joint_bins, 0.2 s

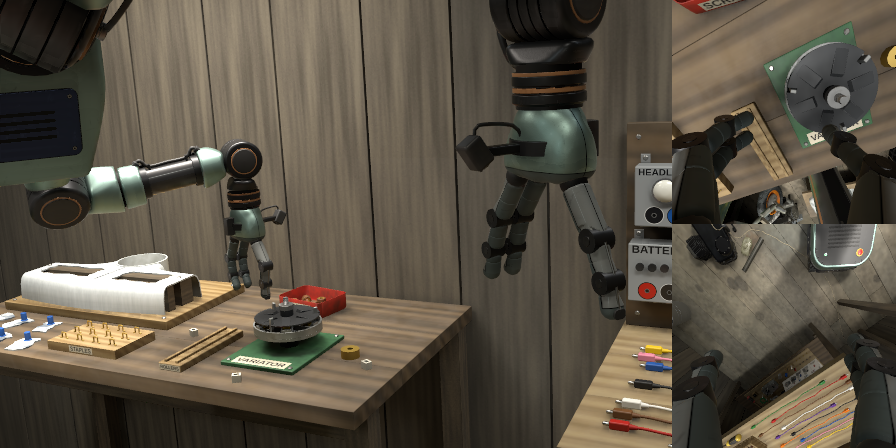R joints -30 130 108 -60 50 108, 447 -431 1121, 0 0 -100, 0 100 0, 126, tips 0 -75 146, 12 74 147, -12 74 147. L joints 0 37 100 37 -98 107, 420 416 916, 0 0 -100, 19 -98 0, 73, tips 0 50 146, 12 -40 147, -12 -41 147. Torso joints 836. Base. Camera 28 -981 1323, 37 91 -21, 92 -39 -7

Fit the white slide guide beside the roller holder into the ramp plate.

128 128 128 128 128 128 255 128 128 128 128 128 128 128 128 128 118 141 128 139 140 98 111 128 124 128 128 134 128 128 134 128 128 128 128 128
